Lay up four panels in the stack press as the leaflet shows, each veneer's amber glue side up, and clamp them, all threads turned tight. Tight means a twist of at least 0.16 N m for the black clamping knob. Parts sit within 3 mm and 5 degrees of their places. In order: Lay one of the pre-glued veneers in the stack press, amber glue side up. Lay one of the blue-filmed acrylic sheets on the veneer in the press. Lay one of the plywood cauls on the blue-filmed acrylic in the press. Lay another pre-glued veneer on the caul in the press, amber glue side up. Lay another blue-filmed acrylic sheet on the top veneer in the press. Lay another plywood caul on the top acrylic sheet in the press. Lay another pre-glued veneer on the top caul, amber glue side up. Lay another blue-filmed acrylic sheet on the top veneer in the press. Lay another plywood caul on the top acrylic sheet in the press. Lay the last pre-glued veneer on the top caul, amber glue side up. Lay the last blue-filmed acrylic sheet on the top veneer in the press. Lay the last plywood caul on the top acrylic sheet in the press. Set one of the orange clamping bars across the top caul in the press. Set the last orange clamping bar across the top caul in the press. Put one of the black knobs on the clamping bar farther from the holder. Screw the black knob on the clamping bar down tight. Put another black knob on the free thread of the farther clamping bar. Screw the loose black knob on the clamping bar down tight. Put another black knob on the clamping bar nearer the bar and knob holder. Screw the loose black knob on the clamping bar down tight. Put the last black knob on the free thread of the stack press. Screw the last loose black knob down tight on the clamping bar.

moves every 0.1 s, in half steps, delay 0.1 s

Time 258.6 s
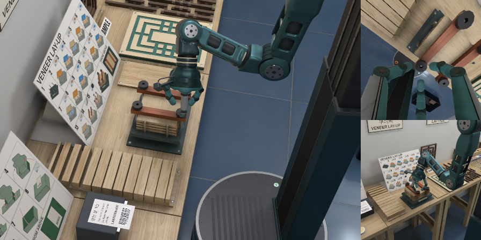C548 R526828561499600500499500600044t500469652i526515653m474515652e590788571

R500508500
R500516500
R500522500
R500526500
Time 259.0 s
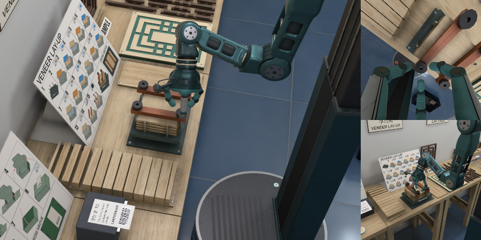C548 R526831561500600500499500600044t500469652i526515653m474515652e590788571

R500524500t500502500i497499500m501499500
R500518500t500504500i496497500m503498500
R500510500500502500500
R500504500t500504501i495497500m503498501
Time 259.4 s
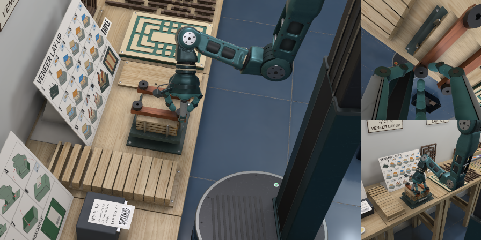C548 R526835561500600500499500600039t500472652i523513653m476514652e591788571

R500502500t500504501i495497500m503498501
Rt500505500i495497500m504498500
Rt500506500i499500500m505497500
Rt500506500m505497500
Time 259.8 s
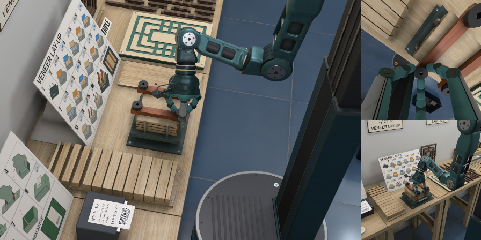C548 R526836562500600500500500600029t500477653i519511653m480512653e591788571

Rt500501499i498499499m501500499
Rt500506497i491495496m506496496
Rt500509495i486492493m511494494
Rt500510496i486492494m512494495
R500500500t500510496
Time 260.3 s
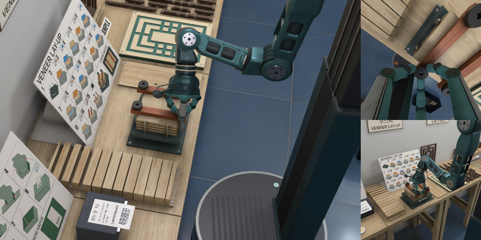C548 R526836561500600500500500600026t500479652i519511652m481511652e591788571

R500500500500502500500i487492494m512493495
R500500500500514500500m512493494
R500500500500530500500t500510496i486492493m513493494
R500500500500544500500
